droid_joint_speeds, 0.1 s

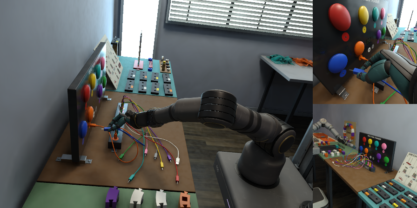R joints -27 60 -57 109 158 29 -49, 593 -202 153, 74 19 -64, 24 -97 -1, 1, tips 13 29 104, 14 48 105, 5 38 53. Torso joints 588. Base. Camera 477 619 734, -6 -88 -48, -99 1 12

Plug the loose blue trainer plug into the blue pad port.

[0.00, 0.79, -0.06, -0.90, 0.00, -0.85, 1.03, 1.00, 0.000, 0.000, 0.000, 0.000, 0.000, 0.000, 0.000, 0.000, 0.000, 0.000, 0.000, 0.000, 0.00]
